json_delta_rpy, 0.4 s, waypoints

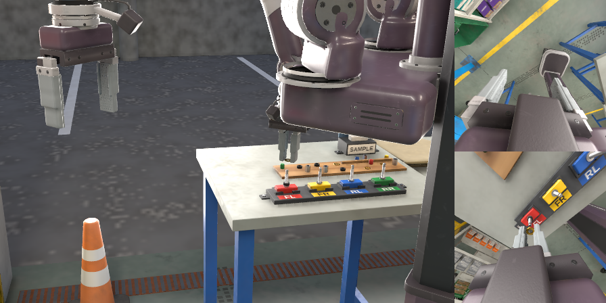R 284 -195 109, 0 0 -100, -99 -14 0, 18. L 323 433 357, 0 0 -100, 0 -100 0, 94. Base. Camera -262 970 562, 50 -80 -33, -85 -53 1

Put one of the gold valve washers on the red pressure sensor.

{"right": {"position": {"x": 1.4, "y": 2.2, "z": -23.1}, "grip": 0.00}, "left": {"position": {"x": 0.3, "y": 0.3, "z": -0.2}, "rotation": {"roll": 0.0, "pitch": -0.1, "yaw": 0.0}}, "base": {"forward": -0.1, "left": 0.1, "turn_left": 0.0}}
